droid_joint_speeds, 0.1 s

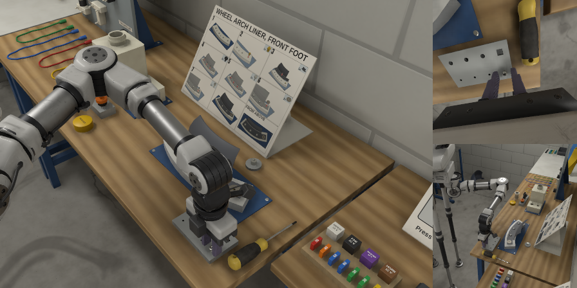R joints -7 97 97 122 88 80 89, 489 -327 36, 1 1 -100, -39 -92 -1, 26. Torso joints 647. Base. Camera 1 -598 814, 67 35 -66, 46 -89 0

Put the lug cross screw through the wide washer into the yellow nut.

[0.00, 0.00, 0.00, 0.00, 0.00, 0.00, 0.00, 0.77, 0.000, 0.000, 0.000, 0.00]
